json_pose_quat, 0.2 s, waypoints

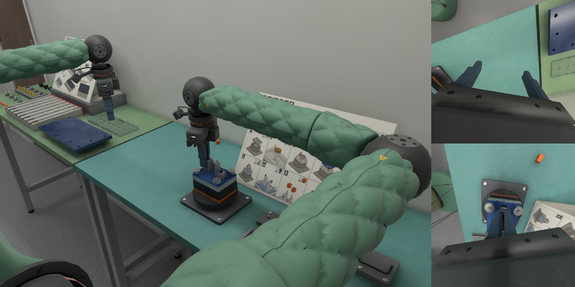R 742 72 981, 0 0 -100, 100 9 0, 7. L 785 460 1064, 0 0 -100, 71 71 0, 88. Camera 6 -388 1487, 77 44 -46, 47 -88 -5
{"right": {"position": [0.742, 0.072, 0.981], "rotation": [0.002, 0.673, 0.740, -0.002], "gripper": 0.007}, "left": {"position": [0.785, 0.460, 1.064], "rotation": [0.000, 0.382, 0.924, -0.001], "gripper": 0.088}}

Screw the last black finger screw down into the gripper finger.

{"right": {"position": [0.745, 0.072, 0.980], "rotation": [0.002, 0.827, 0.563, -0.003], "gripper": 0.000}, "left": {"position": [0.785, 0.459, 1.064]}}
